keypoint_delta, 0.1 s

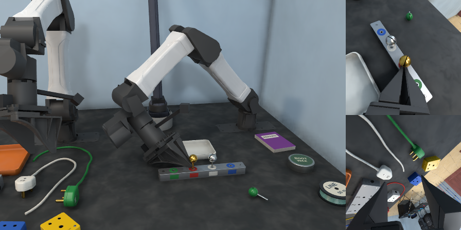R -288 326 596, 6 89 -44, 84 -28 -47, 75. L 43 405 668, 62 69 -37, -54 4 -84, 3. Camera 439, 0 38 93, 100 -1 0

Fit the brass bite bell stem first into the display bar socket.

R500500500 L501501503493498486512496514
